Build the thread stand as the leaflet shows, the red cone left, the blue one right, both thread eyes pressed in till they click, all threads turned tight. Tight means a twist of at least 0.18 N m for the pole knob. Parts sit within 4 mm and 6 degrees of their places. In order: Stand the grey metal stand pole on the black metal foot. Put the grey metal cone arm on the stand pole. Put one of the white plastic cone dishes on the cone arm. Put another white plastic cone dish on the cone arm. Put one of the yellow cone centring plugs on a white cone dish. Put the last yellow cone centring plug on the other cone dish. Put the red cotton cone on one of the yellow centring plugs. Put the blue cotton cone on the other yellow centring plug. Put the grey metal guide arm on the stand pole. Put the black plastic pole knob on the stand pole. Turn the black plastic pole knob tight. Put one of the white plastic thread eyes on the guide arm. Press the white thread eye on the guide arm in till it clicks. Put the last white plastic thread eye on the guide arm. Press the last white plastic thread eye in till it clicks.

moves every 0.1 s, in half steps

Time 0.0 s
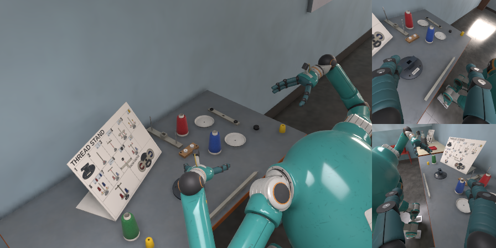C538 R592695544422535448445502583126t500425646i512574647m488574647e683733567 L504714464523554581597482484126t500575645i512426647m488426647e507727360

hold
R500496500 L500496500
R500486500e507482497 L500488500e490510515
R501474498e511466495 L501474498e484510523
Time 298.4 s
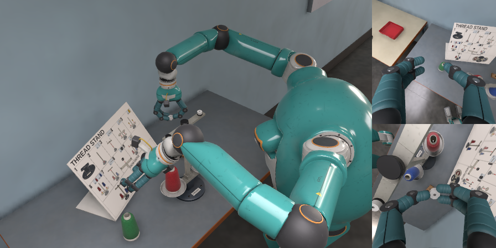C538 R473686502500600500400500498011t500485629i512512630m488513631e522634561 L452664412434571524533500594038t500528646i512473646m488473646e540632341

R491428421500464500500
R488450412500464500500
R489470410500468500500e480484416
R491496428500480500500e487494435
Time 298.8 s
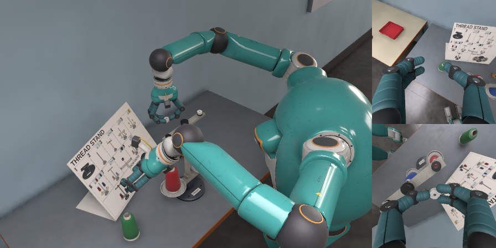C538 R471676484500600500404500473011t500485629i512512630m488513631e517629544 L452664412434571524533500594038t500528646i512473646m488473646e540632341

R496512453499492502500
R498514479
R499504494500500500500
R500500500
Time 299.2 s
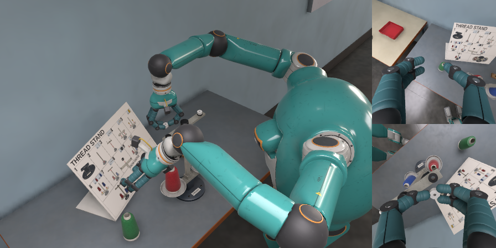C538 R470678480500600500404500472011t500485629i512512630m488513631e516630538 L452664412434571524533500594038t500528646i512473646m488473646e540632341

hold
hold
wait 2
R506504485498500506500
R512510472496500512500
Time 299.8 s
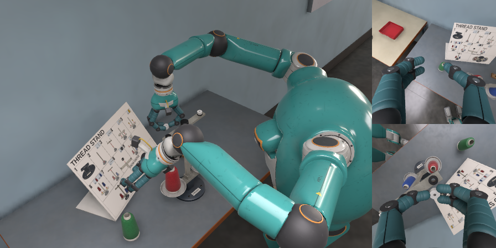C538 R471679478497600499404497472011t500485629i512512630m488513631e516630538 L452664412434571524533500594038t500528646i512473646m488473646e540632341

R509518477498500510500
R504522491
R499520497
R498514499
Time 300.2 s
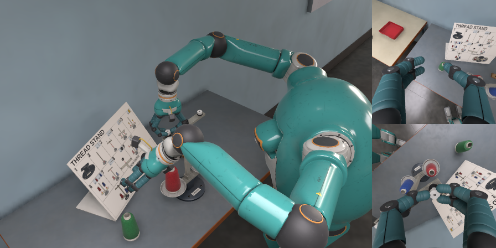C538 R472683476494600499404494472011t500485629i512512630m488513631e516631539 L452664412434571524533500594038t500528646i512473646m488473646e540632341

R500508500
R502506501
R499506502
R500508500
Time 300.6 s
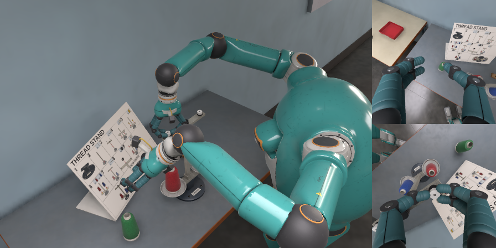C538 R472684476494600499404494472011t500485629i512512630m488513631e515632540 L452664412433571524533500594038t500528646i512473646m488473646e540632341

R500508500
R500506500
hold
hold
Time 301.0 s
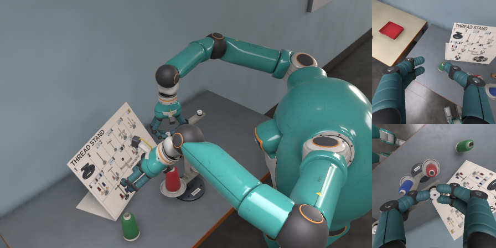C538 R472685476494600499404494472011t500485629i512512630m488513631e515633540 L452664412434571524533500594038t500528646i512473646m488473646e540632341

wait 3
Rt500501500i500499500m500498499
Rt500500501i500499500m500499500
Rt500498500i500502500m500502500
Rt500497500i500503500m500503500
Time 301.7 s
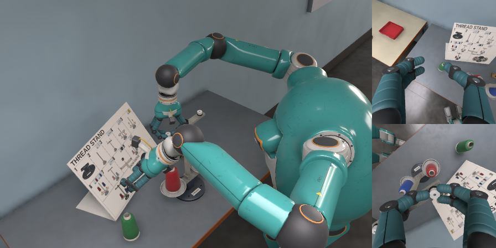C538 R472685476494600499404494472013t500483629i512513631m488514631e515633540 L452664412434571524533500594038t500528646i512473646m488473646e540632341

R500502500m500503500
hold
Ri500502500m500502500
Ri500502500m500501500
R500494500
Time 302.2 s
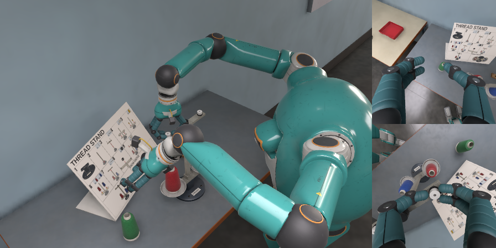C538 R472685476494600499404494472018t500481629i512516631m488517631e515633540 L452664412434571524533500594038t500528646i512473646m488473646e540632341

R500484500
R498480499501500496500
R496490499502500490500
R494498498502500490500
